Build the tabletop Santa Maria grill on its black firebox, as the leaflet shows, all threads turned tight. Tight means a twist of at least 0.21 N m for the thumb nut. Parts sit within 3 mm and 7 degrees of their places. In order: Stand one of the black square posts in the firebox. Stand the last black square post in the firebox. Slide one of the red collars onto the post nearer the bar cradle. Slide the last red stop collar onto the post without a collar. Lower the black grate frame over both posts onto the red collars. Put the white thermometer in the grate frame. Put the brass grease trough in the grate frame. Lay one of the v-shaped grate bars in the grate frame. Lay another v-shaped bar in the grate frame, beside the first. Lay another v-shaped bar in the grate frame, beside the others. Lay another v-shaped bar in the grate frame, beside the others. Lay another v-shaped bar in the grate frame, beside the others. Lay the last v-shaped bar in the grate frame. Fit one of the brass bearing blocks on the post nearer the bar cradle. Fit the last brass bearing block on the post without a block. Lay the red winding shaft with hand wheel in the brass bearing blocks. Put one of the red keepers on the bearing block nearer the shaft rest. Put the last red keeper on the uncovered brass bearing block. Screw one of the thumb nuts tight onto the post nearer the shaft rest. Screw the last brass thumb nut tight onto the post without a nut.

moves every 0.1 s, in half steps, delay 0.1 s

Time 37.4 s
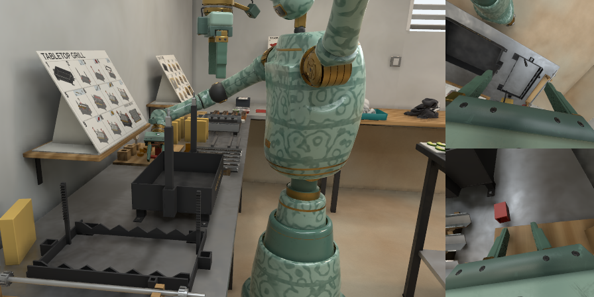C515 R432614613501568427400500498041e495547666 L495514460499600500516500401110e568454454

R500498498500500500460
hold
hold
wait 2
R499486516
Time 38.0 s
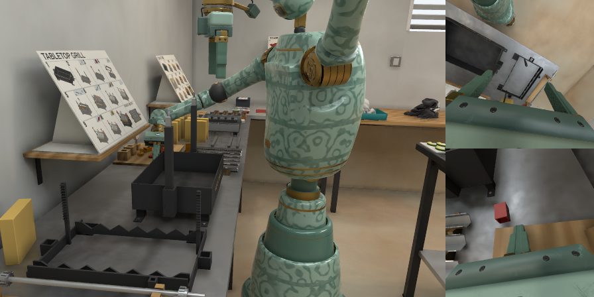C515 R432614613501568427400500498000e495547666 L495514460500600500516500401110e568454454

R500470533500500500540
R501460543500500500540
R501460543500498500536
R500464536
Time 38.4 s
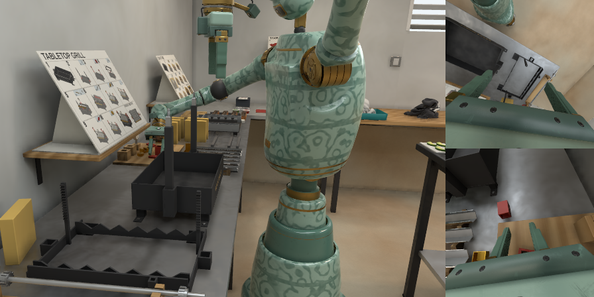C515 R431607621502569427400500498046e496543672 L495514460499600500516500401110e568454454

R500472526500500500500
R500486514
hold
hold
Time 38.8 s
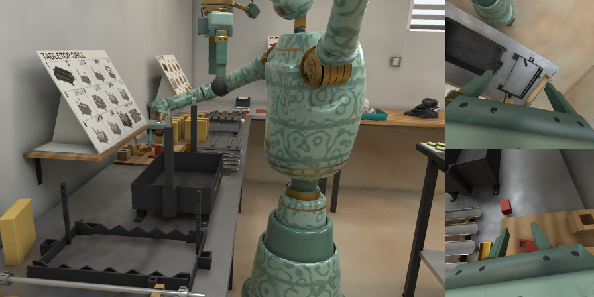C515 R431603625502569427400500498046e497541674 L495514460500600500516500401110e568454454

hold
R502498500
hold
hold
R505484485500488500500
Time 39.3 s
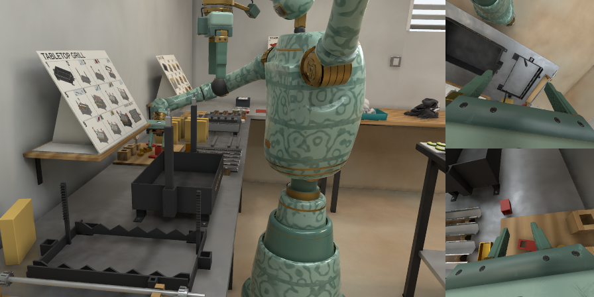C515 R431603625502569427400500498046e497541674 L495514460499600500516500401110e568454454

R509472469498476500500
R512476455498468500500
R513492447498466500500
R515510448500464500500
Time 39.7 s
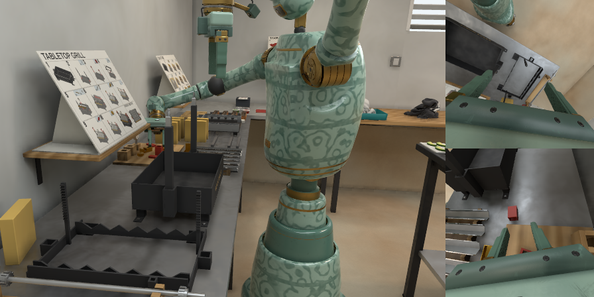C515 R433600616517568428403500477046e491539667 L495514460499600500516500401110e568454454

R516526452500466500500
R515530460500470500500
R513526472500478500500
R507512485500488500500
